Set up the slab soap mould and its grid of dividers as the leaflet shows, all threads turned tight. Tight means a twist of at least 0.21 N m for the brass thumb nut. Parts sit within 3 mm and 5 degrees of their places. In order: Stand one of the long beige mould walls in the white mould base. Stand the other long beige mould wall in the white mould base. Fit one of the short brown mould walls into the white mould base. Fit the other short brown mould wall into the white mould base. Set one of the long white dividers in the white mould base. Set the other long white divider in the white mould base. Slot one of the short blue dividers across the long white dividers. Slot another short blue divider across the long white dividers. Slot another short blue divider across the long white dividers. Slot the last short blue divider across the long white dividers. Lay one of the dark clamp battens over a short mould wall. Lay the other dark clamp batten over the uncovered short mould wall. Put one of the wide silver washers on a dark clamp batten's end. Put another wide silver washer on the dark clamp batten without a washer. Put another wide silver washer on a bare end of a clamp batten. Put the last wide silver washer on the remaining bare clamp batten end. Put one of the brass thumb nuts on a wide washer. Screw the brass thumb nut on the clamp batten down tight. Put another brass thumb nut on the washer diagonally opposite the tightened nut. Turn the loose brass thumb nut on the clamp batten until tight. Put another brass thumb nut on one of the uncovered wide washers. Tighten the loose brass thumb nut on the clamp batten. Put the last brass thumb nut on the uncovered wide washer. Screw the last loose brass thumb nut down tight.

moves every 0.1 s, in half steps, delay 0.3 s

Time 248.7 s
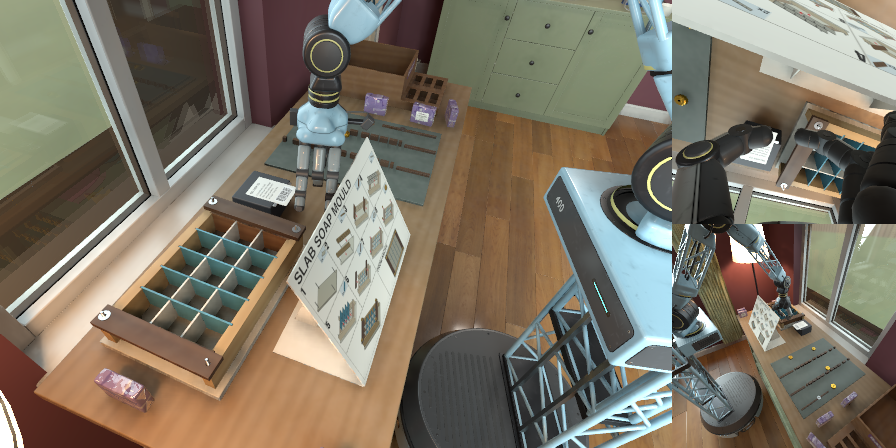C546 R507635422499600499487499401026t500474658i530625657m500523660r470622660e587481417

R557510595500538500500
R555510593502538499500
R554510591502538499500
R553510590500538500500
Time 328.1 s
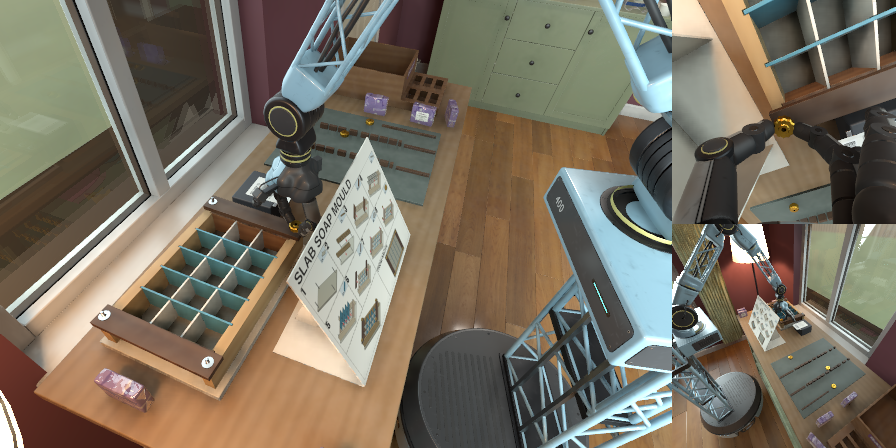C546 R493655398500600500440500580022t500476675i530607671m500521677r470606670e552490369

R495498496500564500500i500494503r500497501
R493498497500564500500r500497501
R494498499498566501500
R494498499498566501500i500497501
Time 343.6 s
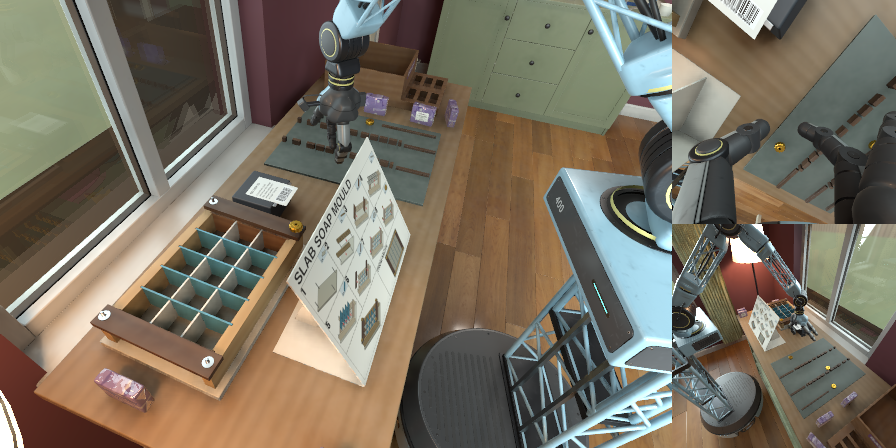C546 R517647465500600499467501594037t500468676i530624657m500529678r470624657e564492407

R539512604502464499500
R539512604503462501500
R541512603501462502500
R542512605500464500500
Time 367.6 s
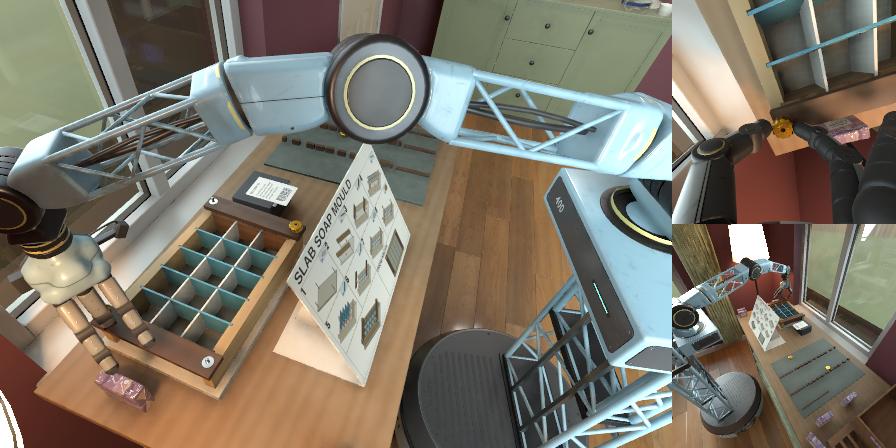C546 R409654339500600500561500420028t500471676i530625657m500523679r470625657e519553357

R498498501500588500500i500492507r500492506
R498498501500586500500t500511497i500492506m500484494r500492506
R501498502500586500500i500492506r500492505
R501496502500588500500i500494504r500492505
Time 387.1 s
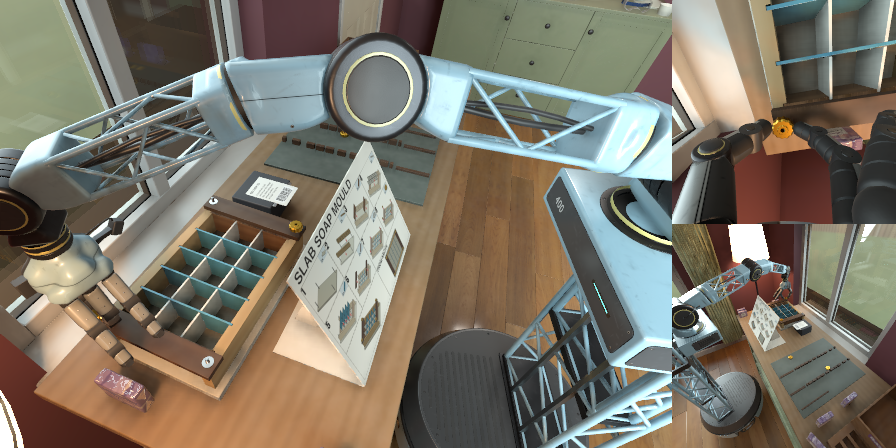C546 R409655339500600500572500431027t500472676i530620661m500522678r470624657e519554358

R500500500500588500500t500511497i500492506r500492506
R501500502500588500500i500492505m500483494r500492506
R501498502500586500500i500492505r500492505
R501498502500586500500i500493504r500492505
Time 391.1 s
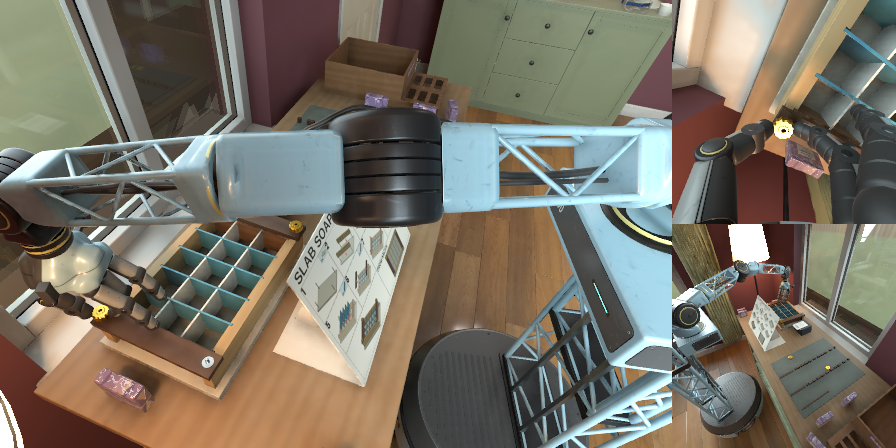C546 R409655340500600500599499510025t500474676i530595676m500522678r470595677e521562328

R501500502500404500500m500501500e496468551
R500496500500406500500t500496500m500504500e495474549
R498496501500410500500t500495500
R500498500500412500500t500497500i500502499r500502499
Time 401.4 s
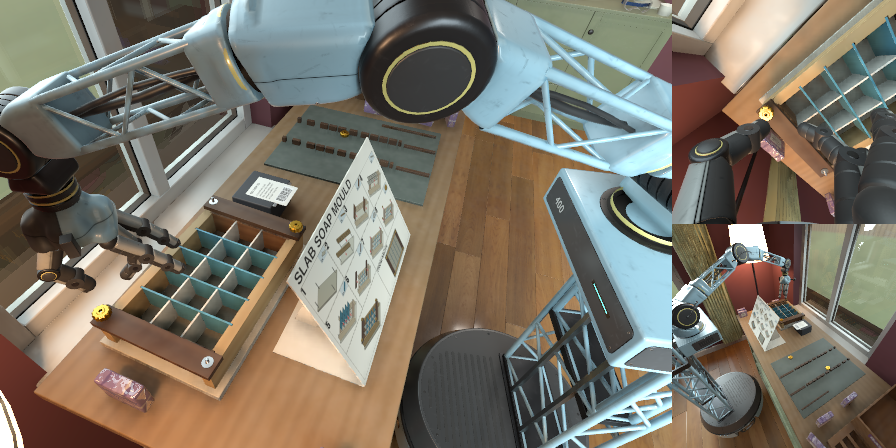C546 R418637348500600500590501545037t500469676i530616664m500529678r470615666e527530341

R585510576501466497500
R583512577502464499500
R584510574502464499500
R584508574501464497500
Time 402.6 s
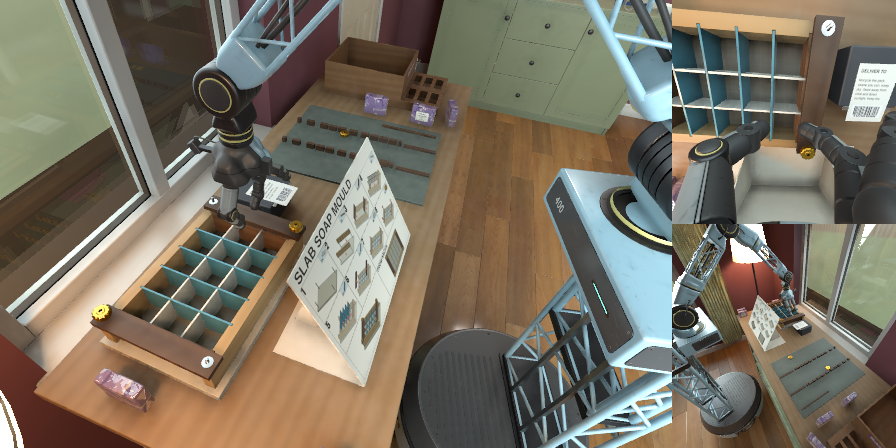C546 R471643396500600500529500596037t500469676i530625657m500529678r470624657e552492371

R579508570502462499500e538480564
R579510570502464499500
R580510572500464500500
R581510573499462498500
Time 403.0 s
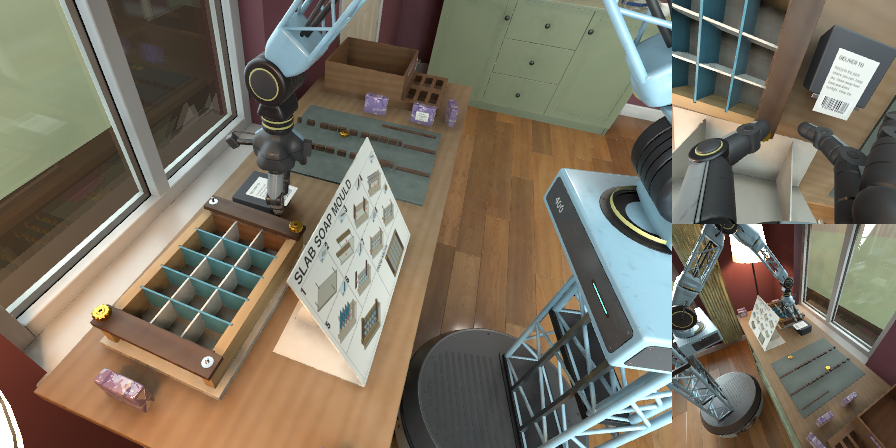C546 R488645411499600500502500600037t500469676i530625657m500529678r470624657e559487384

R582508575499462498500
R583510577500464500500
R585510576502464499500
R585510576502464499500
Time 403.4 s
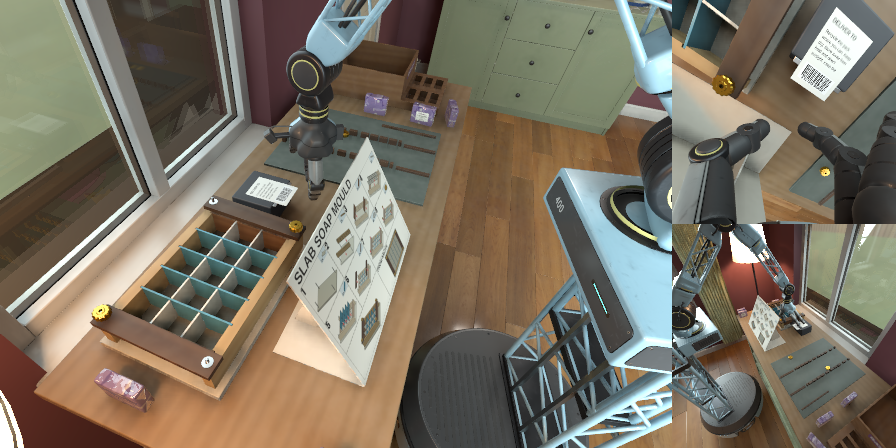C546 R504647426500600500475500597037t500469676i530625657m500529678r470624657e568484398

R584510574500466500500
R585510576500468500500
R585512576500470500500
R581520573501472497500
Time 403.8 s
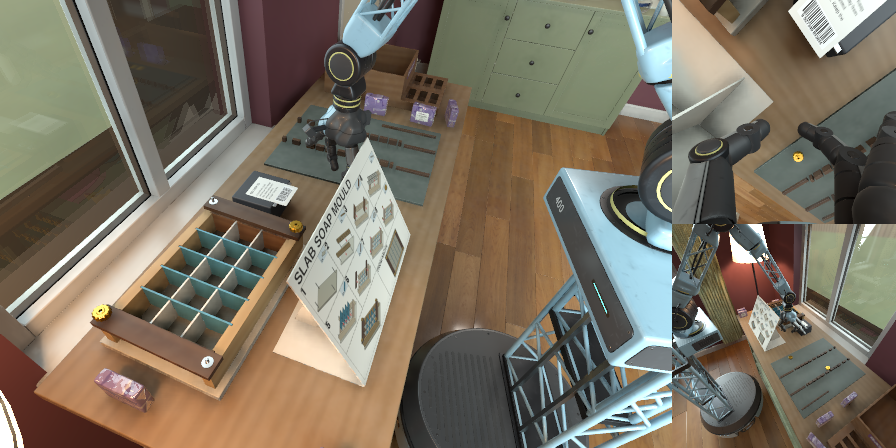C546 R522649442500600500450499586037t500469676i530625657m500529678r470624657e578483411

R579532570501472497500
R564554558500474500500
R548570542500478500500
R526568524502484499500
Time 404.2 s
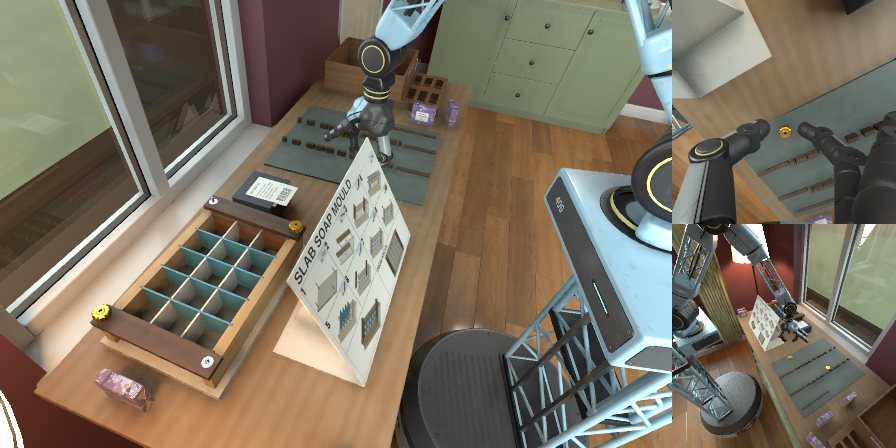C546 R539652458500600500432500573037t500469676i530625657m500529678r470624657e588485423

R510552508502490499500
R503530501
R502516499
hold
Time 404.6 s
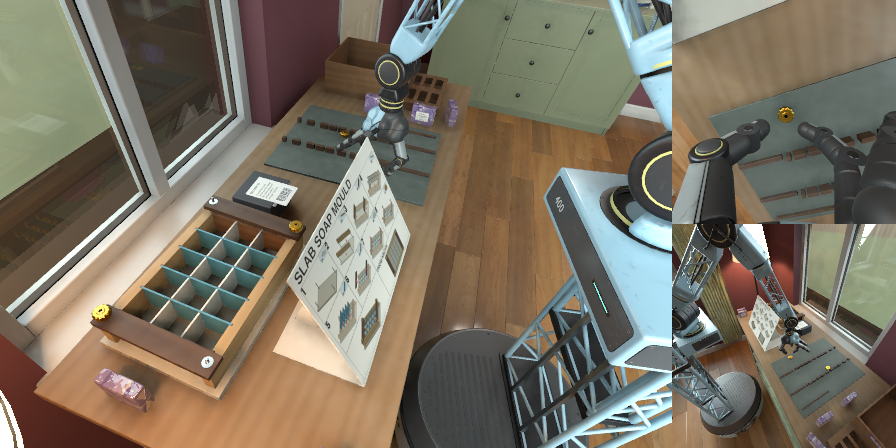C546 R547665466500600500422500562037t500469676i530625657m500529678r470624657e587493434

hold
hold
R500500500
hold
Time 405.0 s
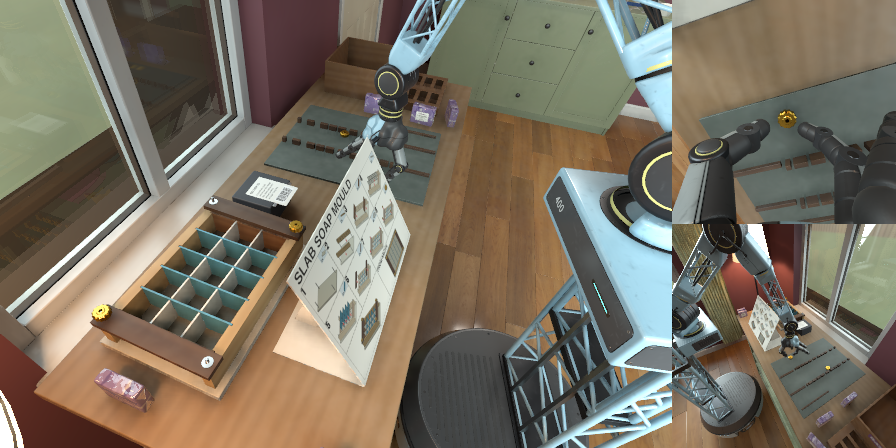C546 R547669466500600500421500562037t500469676i530625657m500529678r470624657e586494434

hold
R498502501
R497506502
R495508503500498500500
R495510503
R497510502
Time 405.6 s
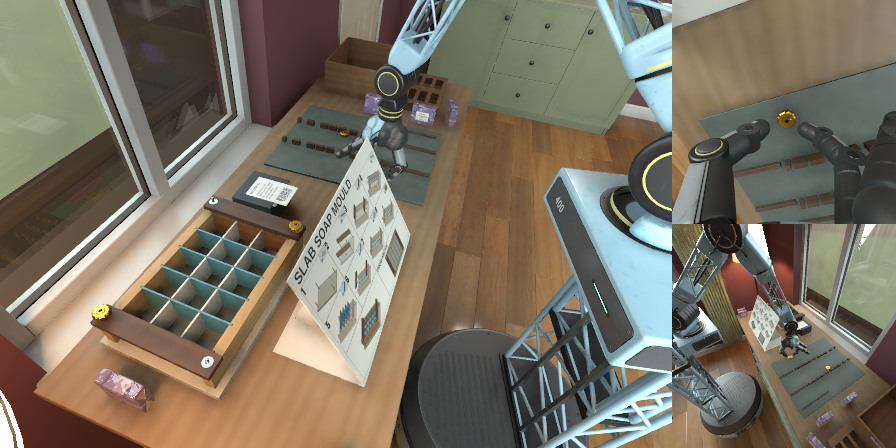C546 R547669466500600500421500562037t500469676i530625657m500529678r470624657e586495435

R497512499
R499510498
R502510499
R502512499
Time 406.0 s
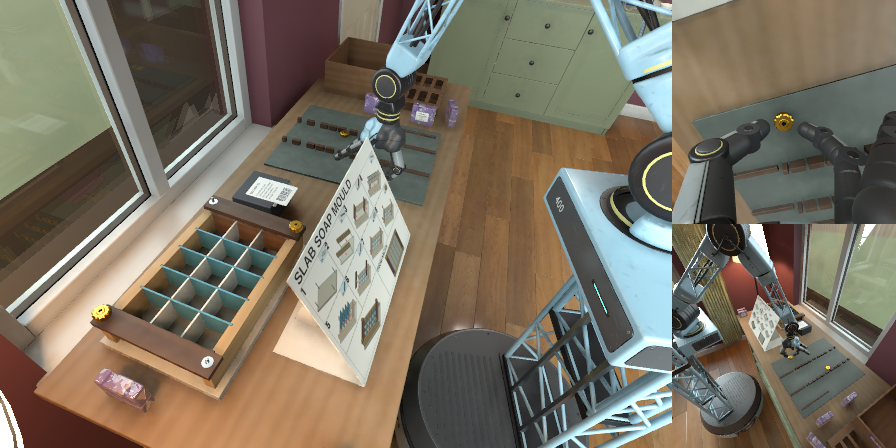C546 R546671466500600500421500561037t500469676i530625657m500529678r470624657e584497436

R500512500
R500512500
R500512500
R500512500
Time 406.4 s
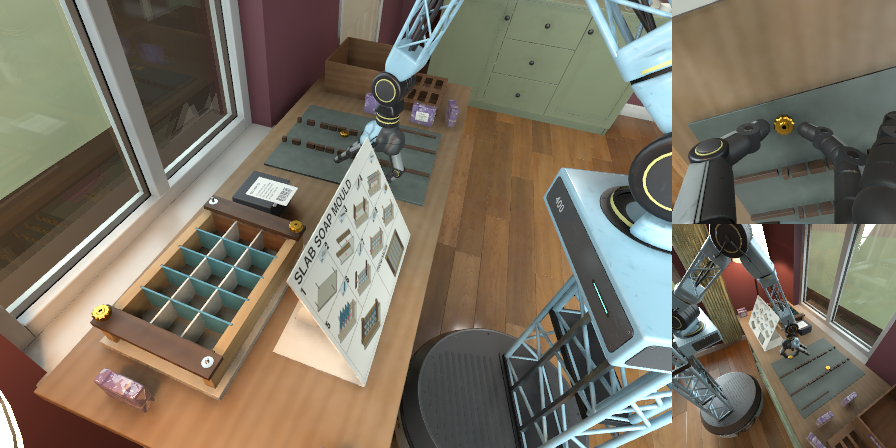C546 R546674466500600500421500561037t500469676i530625657m500529678r470624657e583499437

R500512500
R500508500
R500500500
Rt500498500
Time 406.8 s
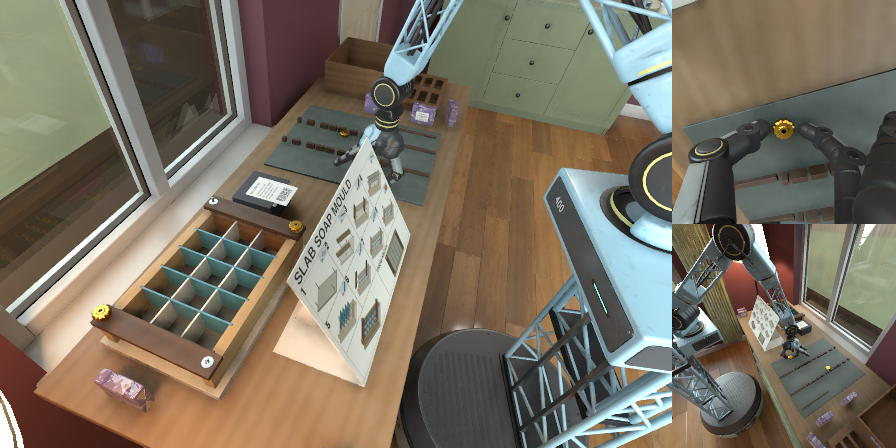C546 R546676466500600500421500561037t500469675i530625657m500529678r470624657e582500437

hold
hold
Rt500499501
hold
Rt500502500m500497500
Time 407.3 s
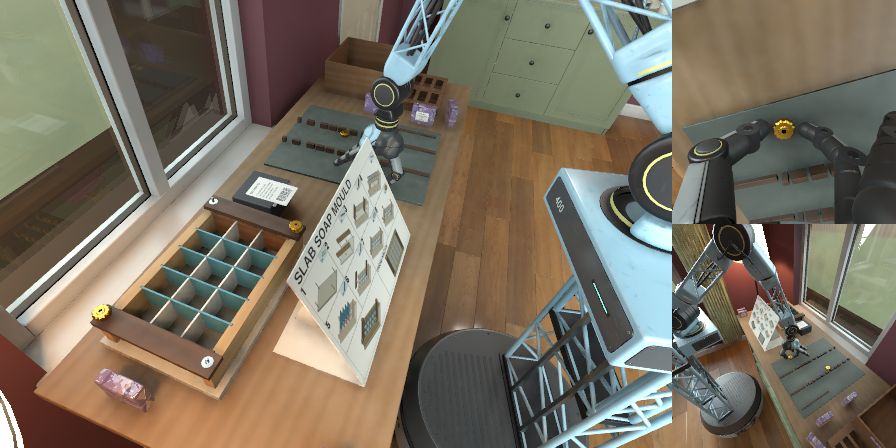C546 R546676466500600500421500561038t500468675i530625657m500529678r470624657e582500437

R500500500t500505500m500495500
R500498500
Rt500505500m500495500
Rt500505500m500495500
Rt500505500
Rt500502499m500497499
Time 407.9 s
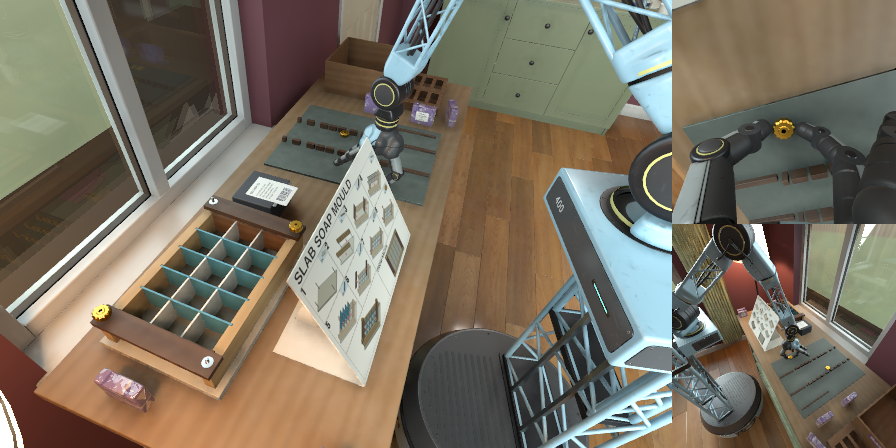C546 R546676466500600500421500561031t500471676i530625657m500525678r470624657e582500437

Rt500505498i500497502m500491497r500496504
Rt500509497i500493506m500484494r500493506
Rt500511496i500493506m500483493r500493506
R500500500i500492506m500483494r500492506
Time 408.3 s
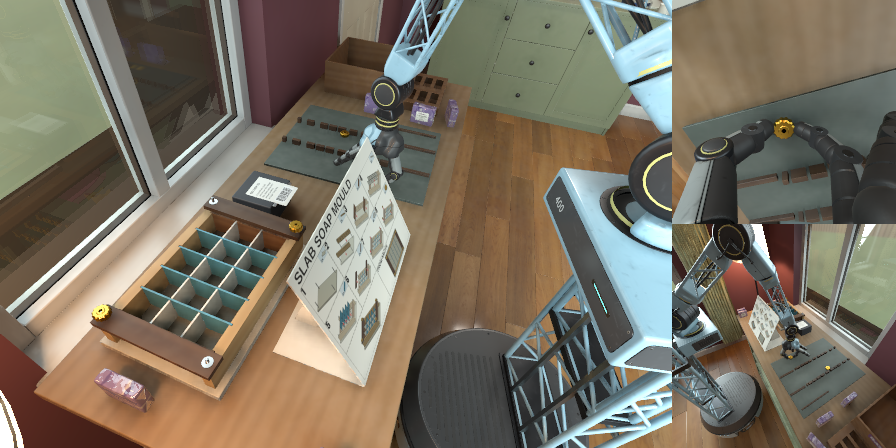C546 R546676466500600500421500561026t500474676i530624657m500523678r470624657e582500437

Rt500512496i500492506r500492506
R500494500i500492506r500492506
R500482500i500492505r500492505
R498466497500494500500i500492505m500483494r500492505
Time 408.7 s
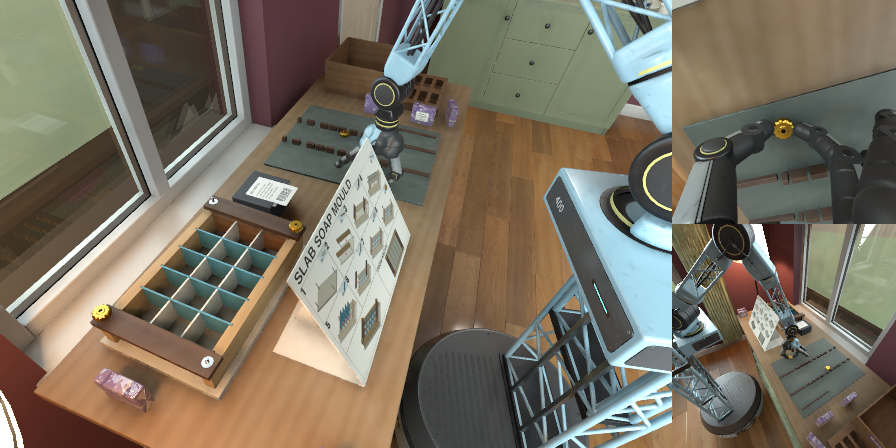C546 R546676466500600500421500561024t500475675i530615665m500522677r470616664e582500437

R491448494500486500500t500511497r500493504
R472440487500470500500i500494503r500493504
R442440474500450500500
R420452464500432500500i500495503r500495502
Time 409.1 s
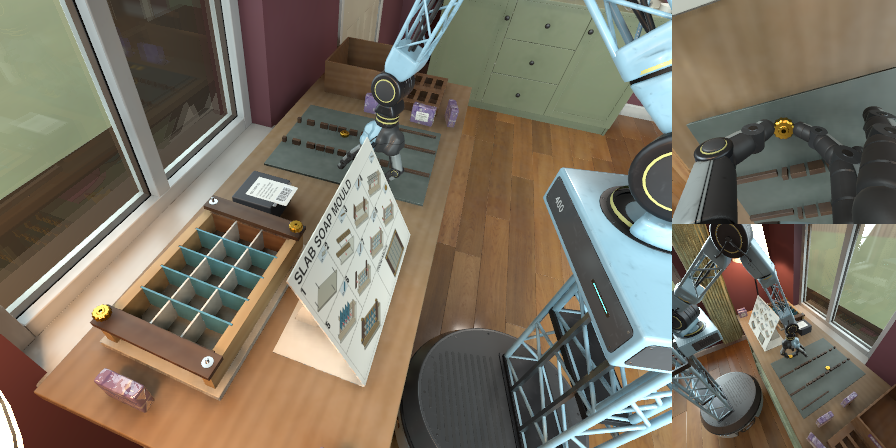C546 R546671466500600500419500559024t500475675i530606671m500522678r470606671e585495435

R410464459500424500500i500495502
R411472461500422500500r500496501
R415476461500420500500r500496501
R419476463500420500500i500498501r500497501
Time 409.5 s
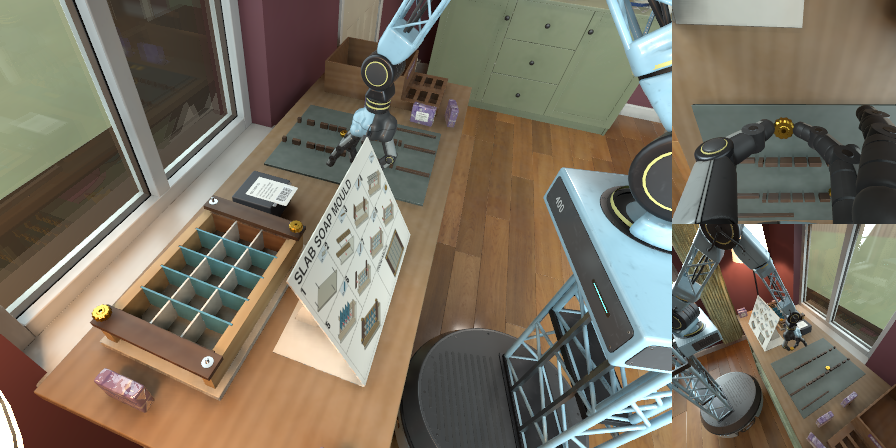C546 R533660460500600500403500523024t500475676i530600674m500522678r470599675e586491431

R423478465500420500500
R424478467500420500500
R427480467500420500500e492524520
R428480469500420500500e491528523
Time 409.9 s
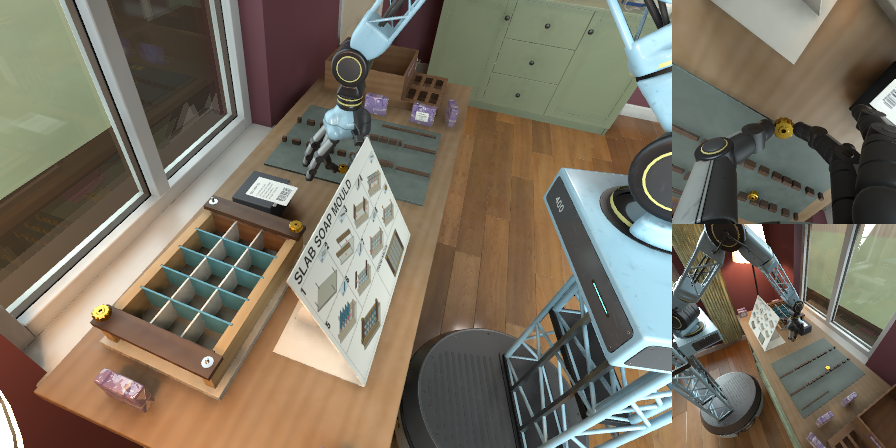C546 R516655452500600500406500466024t500475676i530596676m500522678r470594676e584494432

R431480469501422502500e487528521
R430480468501422502500e485530517
R429480466500420500500
R430480468500420500500
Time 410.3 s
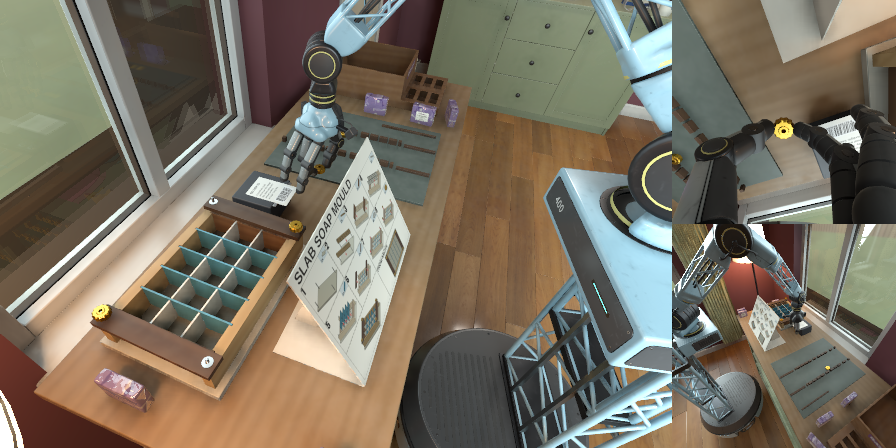C546 R501650445500600500441500419024t500475676i530595676m500522678r470594676e581500436

R428480469500420500500
R427480467501420502500
R426480465500420500500
R424480467500420500500
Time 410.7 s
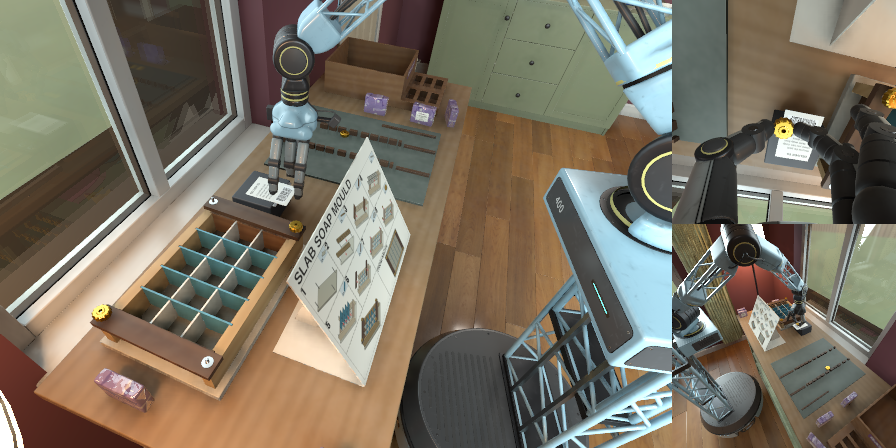C546 R488647439500600500488500401024t500475676i530595676m500522678r470594676e578505439

R422478466501420502500e463548506
R419478463501420502500
R415476461501422502500
R412478458500422500500
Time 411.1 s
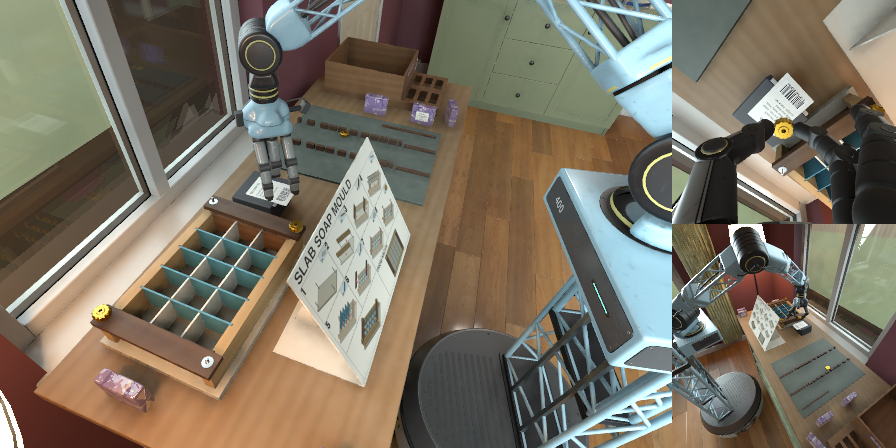C546 R470642431500600500552500414024t500475676i530595676m500522678r470594676e569516440

R409484458500426500500
R419496463501438502500
R440512473501456502500
R466518485501472502500
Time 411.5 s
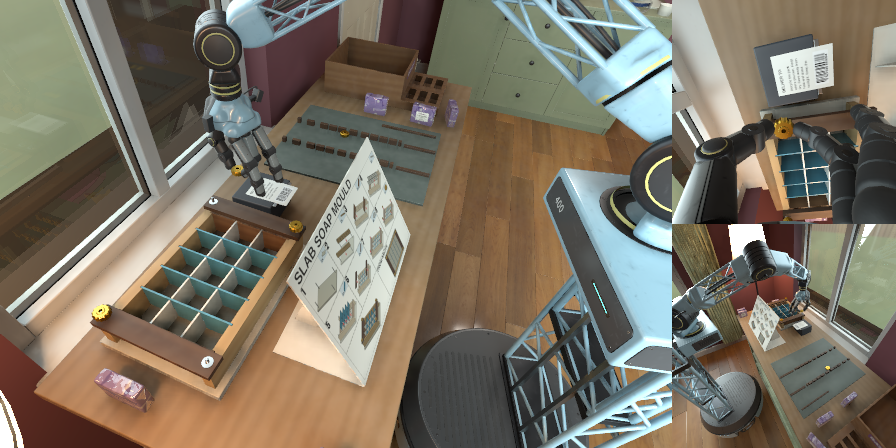C546 R452637423501600499590499456024t500475676i530595676m500522678r470594676e557528437

R486516493501486502500
R496508498501494502500e499512506
Re502506506
hold
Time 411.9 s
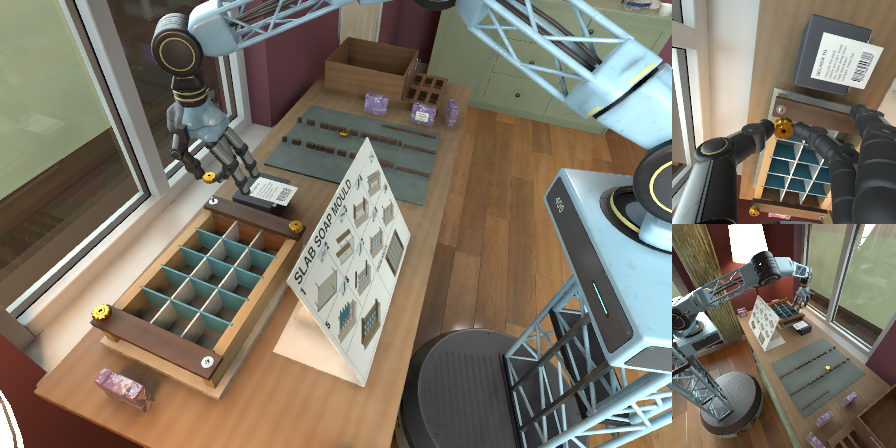C546 R441639418501600500599499485024t500475676i530595676m500522678r470594676e550535433

hold
hold
R500508500
R500520500
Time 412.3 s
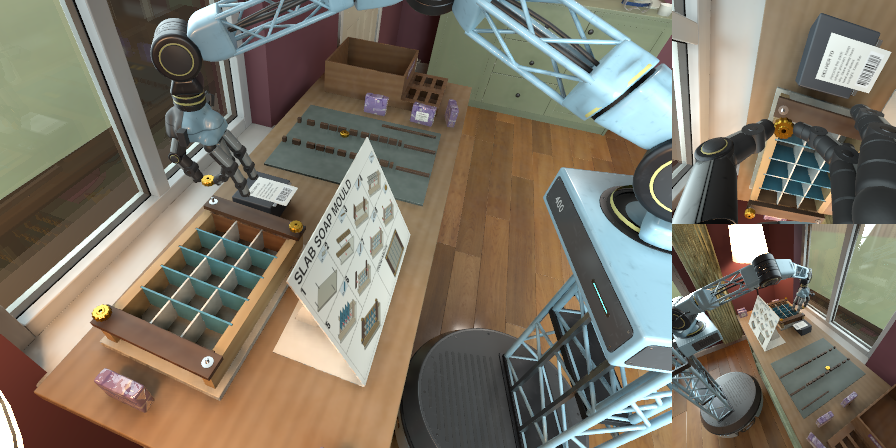C546 R441640418500600500599500486024t500475676i530595676m500522678r470594676e550536433

R500534500
R500542500
R501540502
R501530502
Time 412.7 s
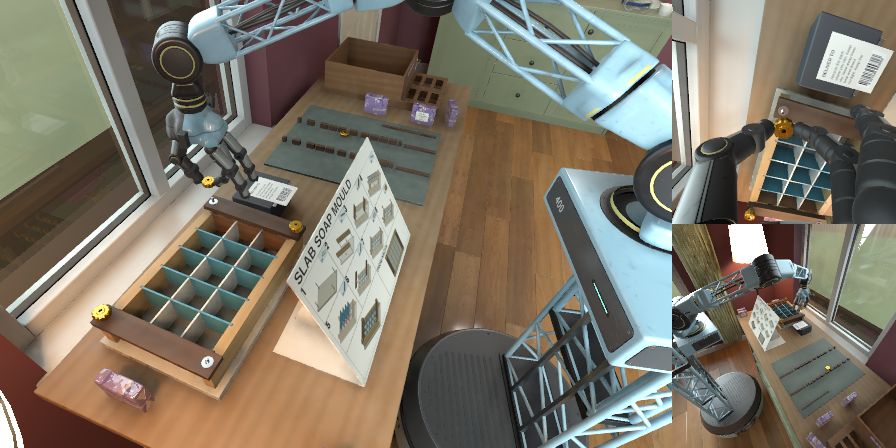C546 R441643418500600500599500486024t500475676i530595676m500522678r470594676e549538433

R500514500
hold
R500498500
hold
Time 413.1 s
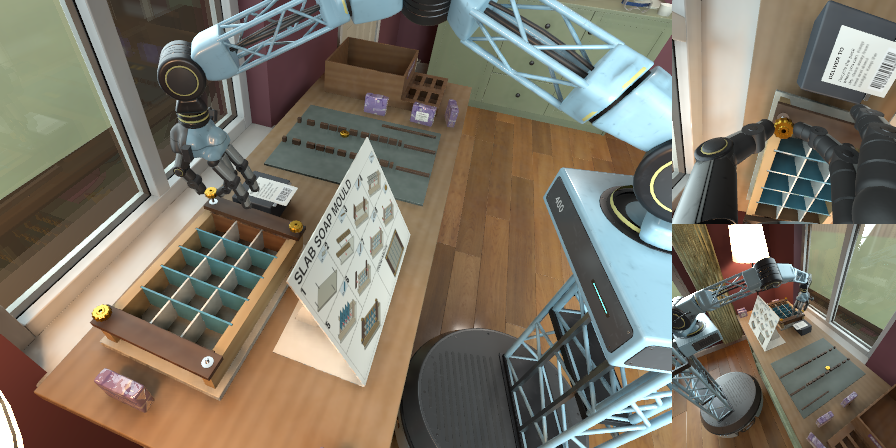C546 R441651418500600500599500486024t500475676i530595676m500522678r470594676e548541434

hold
R500502500
R500504500
R500506500
R500508500
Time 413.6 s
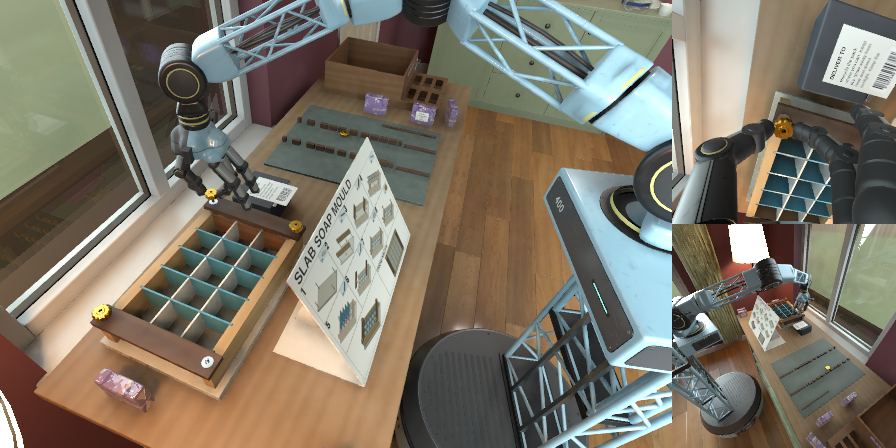C546 R441651418500600500599500486024t500475676i530595676m500522678r470594676e548541434

R500512500
R500498500
hold
hold
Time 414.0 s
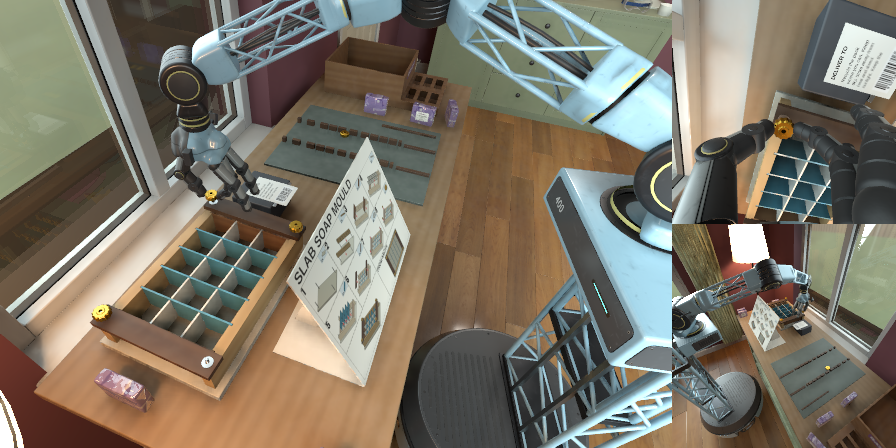C546 R441652418500600500599500486023t500475676i530595676m500522678r470594676e548541434

hold
hold
hold
R501492502
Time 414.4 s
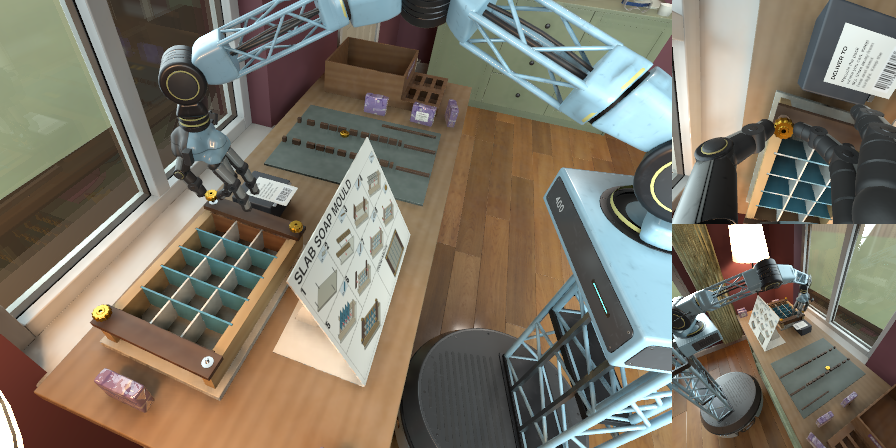C546 R441651418500600500599500486024t500475676i530595676m500522678r470594676e548541433

R501482502
R500468500
R501460497
R501464497
R500472500
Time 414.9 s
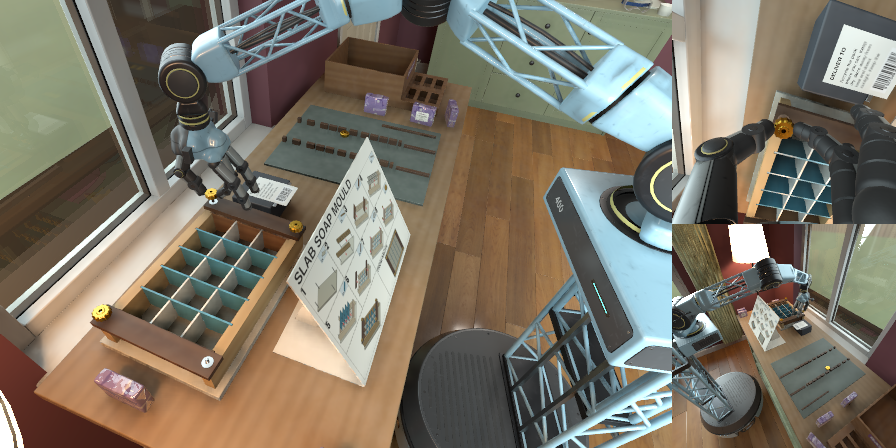C546 R441649418500600500599500486024t500475676i530595676m500522678r470594676e549539433

R500482500
R500488500
hold
hold
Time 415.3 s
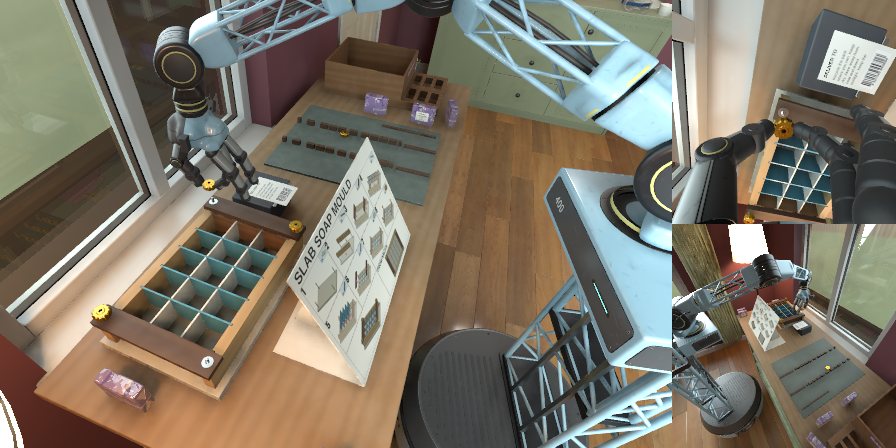C546 R441642418500600500599500486024t500475676i530595676m500522678r470594676e550536433

hold
hold
R500506500
R501516502
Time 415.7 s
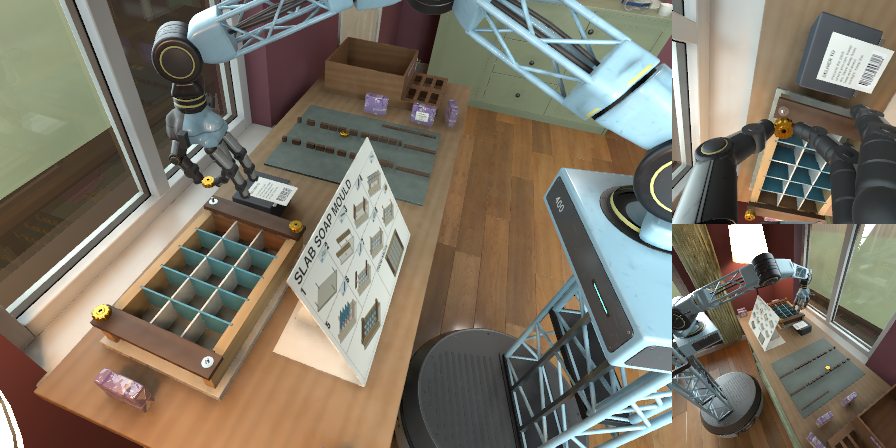C546 R441642418500600500599500486024t500475676i530595676m500522678r470594676e550535433

R501528502
R499536503
R498532501
R500524500
R502514499
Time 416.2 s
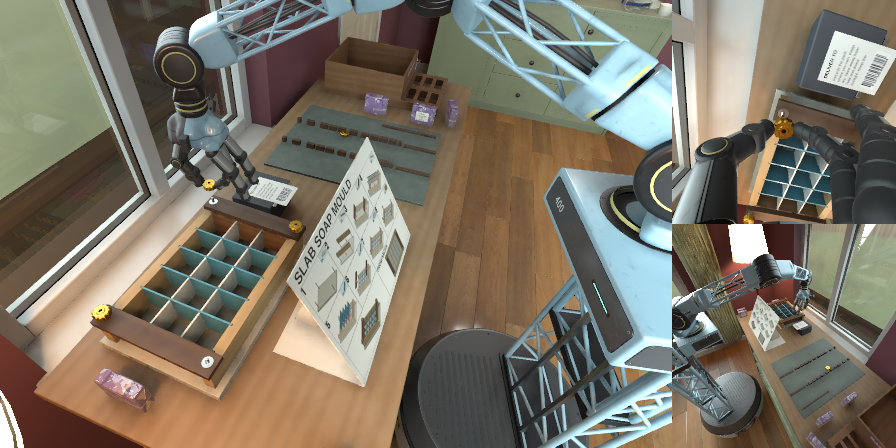C546 R441646418500600500599500486024t500475676i530595676m500522678r470594676e549538433

hold
hold
R501498502
hold
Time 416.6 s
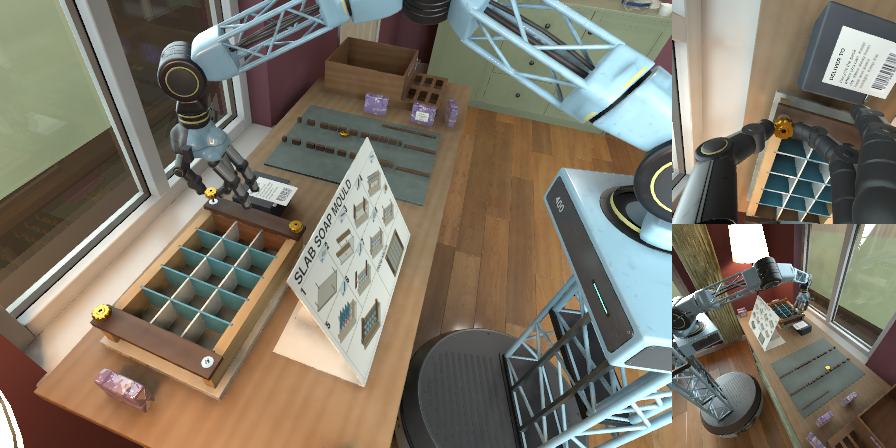C546 R441650418500600500599500486024t500475676i530595676m500522678r470594676e548540433

hold
Re501506504
R500502500
R500506500
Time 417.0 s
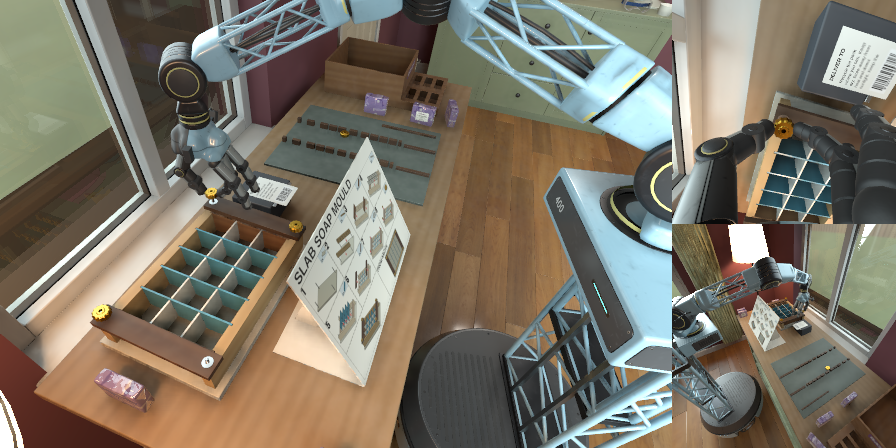C546 R441650418500600500599500486024t500475676i530595676m500522678r470594676e548540433

R499508498
R499510498
R500510500
R501512502
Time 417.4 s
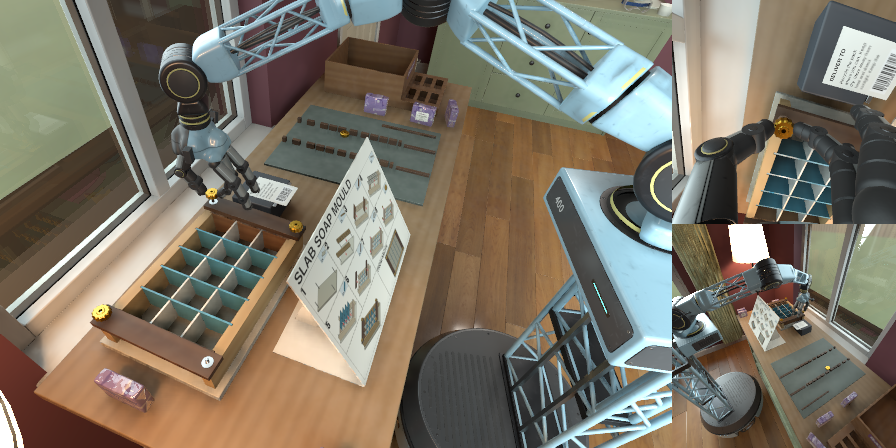C546 R441651418500600500599500486024t500475676i530595676m500522678r470594676e548541434

R500512500
hold
R502498499
hold
